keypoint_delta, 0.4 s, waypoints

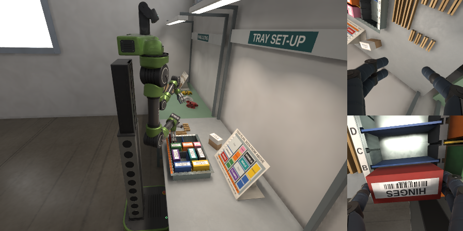R 10 838 1238, 0 100 0, 12 0 -99, 121, tips 0 -69 147, 12 69 146, -12 69 147. L 98 657 1624, 39 84 -38, -29 50 82, 59, tips 0 39 145, 12 -38 147, -12 -38 146. Base. Camera 1791, 1 45 89, 100 -2 0

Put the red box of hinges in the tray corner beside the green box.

R500481499501499495500499504t500502501i500499500m500500500 L500499499498503504501499497t500500500i500500500m500500500 B500499500
